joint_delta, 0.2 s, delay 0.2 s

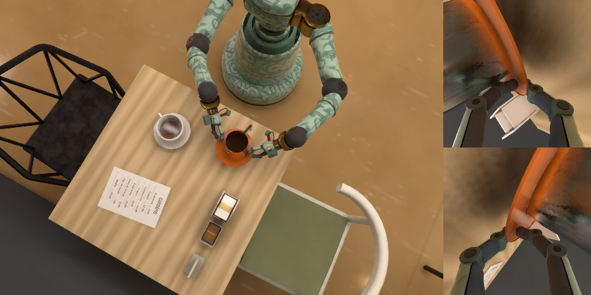R joints 94 6 -46 67 54 -58 -27, 654 73 51, 63 60 -48, -2 64 77, 1, tips 0 -8 97, 0 3 96. L joints 104 47 -67 68 108 -51 -60, 652 190 50, 63 -61 -48, 3 63 -77, 1, tips 0 7 97, 0 -4 96. Torso joints 67. Camera 853 188 1169, -16 -9 -98, -47 88 0

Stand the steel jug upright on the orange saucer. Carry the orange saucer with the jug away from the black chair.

R524406487341491571454499t500521487i500477484 L481466540349544446357499t500480487i500523484
